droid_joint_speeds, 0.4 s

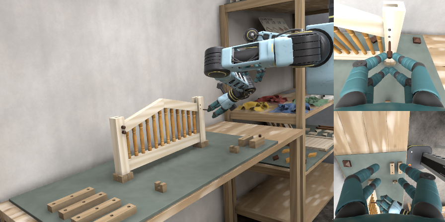R joints 90 42 -77 84 -91 104 41, 531 -226 317, -2 0 -100, -100 0 2, 40, tips 18 -28 131, 19 28 131, -19 28 131, -19 -28 130. L joints 87 20 -112 100 -155 74 17, 585 41 192, 81 5 -58, 7 -100 1, 8, tips 19 12 130, 19 -12 130, -19 -6 130, -19 5 130. Torso joints 754. Base. Camera -349 1189 485, 73 -66 -18, -68 -72 -8

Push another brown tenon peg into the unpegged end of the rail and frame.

[0.00, 0.00, 0.00, 0.00, 0.00, 0.00, 0.00, 0.64, 0.000, 0.000, 0.000, 0.000, 0.000, 0.000, 0.000, 0.000, 0.000, 0.000, 0.000, 0.000, 0.00, 0.01, 0.00, -0.01, 0.01, -0.04, -0.03, 1.00, 0.000, 0.000, 0.000, 0.000, 0.000, 0.000, 0.000, 0.000, 0.000, 0.000, 0.000, 0.000, 0.000, 0.000, 0.000, 0.000]
